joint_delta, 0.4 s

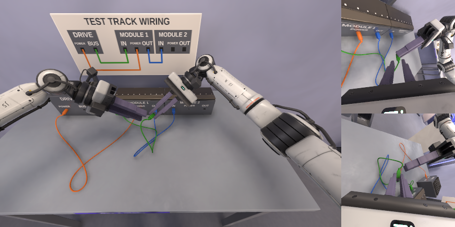R joints 70 5 -55 51 -78 87 -126, 514 92 136, -31 71 -63, 36 70 61, 13. L joints 57 61 -55 105 -68 59 31, 484 136 155, 17 -77 -61, -9 -63 77, 26. Torso joints 378. Base. Head 3 45. Camera 151 5 500, 71 4 -70, 6 -100 0

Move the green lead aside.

R498499500504499496503487 L497490494500488492506500 B500500500
